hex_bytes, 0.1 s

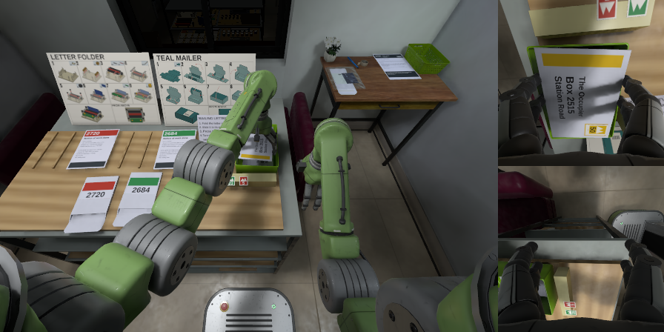R 189 614 351, 0 100 8, 0 8 -100, 126, tips 18 -74 146, 18 74 146, -18 74 146, -18 -74 146. L 28 616 515, -1 100 -5, -99 -1 10, 115, tips 18 67 147, 18 -64 147, -18 -64 147, -18 66 147. Base. Head 0 55. Camera 721, 0 82 57, 100 0 0

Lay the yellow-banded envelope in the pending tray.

8008008008008008000008008008008008008008008008008008008007E37EF7FD7F88067D3362800800800800800800800800800800800800800800800800800
